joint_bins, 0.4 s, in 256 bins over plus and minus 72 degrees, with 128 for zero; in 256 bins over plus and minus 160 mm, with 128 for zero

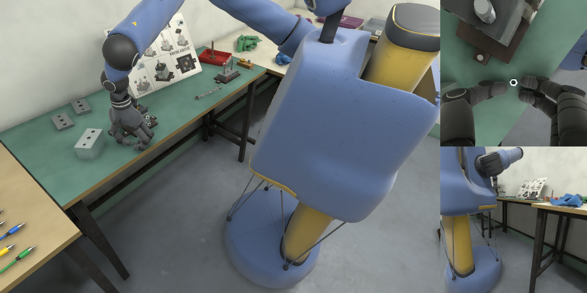R joints 118 -13 -104 96 -66 24 4, 553 344 803, 1 0 -100, -95 -30 -1, 20, tips 0 -22 158, 15 20 160, -15 20 160. Torso joints 443. Base. Camera -19 752 1420, 33 -64 -69, -87 -49 4

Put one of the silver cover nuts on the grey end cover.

129 128 129 128 127 129 128 33 128 128 128 128 128 128 128 128 128 128 128 128 128
